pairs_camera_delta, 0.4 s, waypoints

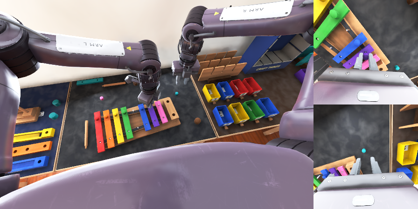R 125 -114 625, 0 49 87, 100 -8 5, 30. L -31 -4 604, 0 50 87, 44 -78 45, 17. Base. Camera 1362, 0 -49 -87

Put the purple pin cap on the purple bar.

R: position x=+0 y=+0 z=+0 | L: position x=-3 y=+0 z=+1 grip=-17 | base forward=+0 left=+0 turn_left=+0.0
